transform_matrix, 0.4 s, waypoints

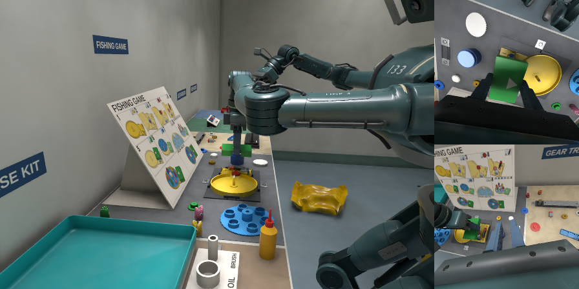R 532 -226 242, 62 39 -68, 53 -85 -1, 17. L 503 -37 98, 3 -5 -100, -32 95 -6, 57. Base. Camera 253 786 374, 34 -89 -30, -93 -36 1
right matrix: 0.579 0.528 0.621 0.532 0.354 -0.849 0.391 -0.226 0.734 -0.007 -0.679 0.242; gripper: 0.017
left matrix: -0.948 -0.315 0.035 0.503 -0.317 0.947 -0.047 -0.037 -0.018 -0.055 -0.998 0.098; gripper: 0.057
base: 0.000 0.000 0.000

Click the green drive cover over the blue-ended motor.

right matrix: 0.579 0.528 0.621 0.532 0.354 -0.849 0.392 -0.225 0.734 -0.007 -0.679 0.242
left matrix: -0.970 -0.245 0.007 0.503 -0.245 0.970 -0.001 -0.044 -0.007 -0.003 -1.000 0.060; gripper: 0.048
